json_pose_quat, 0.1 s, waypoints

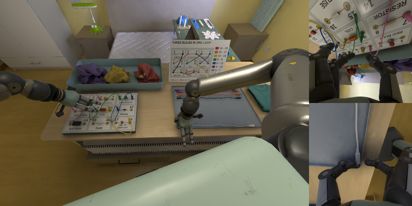R 356 -272 12, -4 1 -100, -99 10 4, 18, tips 0 -19 129, 23 100 132, 0 17 131, -23 103 129. L 616 206 149, 31 -38 -87, 76 66 -2, 25, tips 0 21 145, 23 -71 147, 0 -21 147, -23 -71 147. Base. Head -19 54. Camera 124 -23 686, 55 -19 -81, -32 -95 0
{"right": {"position": [0.356, -0.272, 0.012], "rotation": [0.013, 0.672, -0.741, -0.016], "gripper": 0.018, "thumb": [0.000, -0.019, 0.129], "index": [0.023, 0.100, 0.132], "middle": [0.000, 0.017, 0.131], "ring": [-0.023, 0.103, 0.129]}, "left": {"position": [0.616, 0.206, 0.149], "rotation": [0.226, 0.399, 0.881, -0.114], "gripper": 0.025, "thumb": [0.000, 0.021, 0.145], "index": [0.023, -0.071, 0.147], "middle": [0.000, -0.021, 0.147], "ring": [-0.023, -0.071, 0.147]}, "base": [0.000, 0.000, 0.000], "head": [-0.323, 0.944]}

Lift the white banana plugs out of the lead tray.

{"right": {"position": [0.348, -0.270, 0.006], "rotation": [0.013, 0.668, -0.744, -0.015], "gripper": 0.019, "thumb": [0.000, -0.020, 0.128], "index": [0.023, 0.103, 0.128]}, "left": {"position": [0.616, 0.205, 0.148], "rotation": [0.230, 0.399, 0.880, -0.114], "thumb": [0.000, 0.022, 0.144], "middle": [0.000, -0.022, 0.146]}, "base": [0.000, -0.001, 0.001], "head": [-0.321, 0.944]}
